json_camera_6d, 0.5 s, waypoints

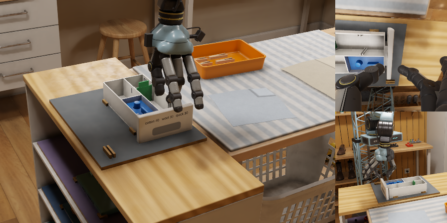R -6 -51 1364, -7 93 37, 49 36 -80, 30, tips 0 -27 175, 30 111 167, 0 26 177, -30 114 165. Camera 755, 2 -88 -48
{"arm": {"position": [-0.006, -0.051, 1.364], "rotation": [0.870, -0.122, 0.478, 0.488, 0.356, -0.797], "gripper": 0.030, "thumb": [0.000, -0.027, 0.175], "index": [0.030, 0.111, 0.167], "middle": [0.000, 0.026, 0.177], "ring": [-0.030, 0.114, 0.165]}}

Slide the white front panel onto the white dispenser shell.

{"arm": {"position": [-0.035, -0.116, 1.314], "rotation": [0.867, -0.128, 0.482, 0.495, 0.345, -0.798], "gripper": 0.056, "thumb": [0.000, -0.041, 0.175], "index": [0.030, 0.124, 0.158], "middle": [0.000, 0.039, 0.178], "ring": [-0.030, 0.125, 0.157]}}
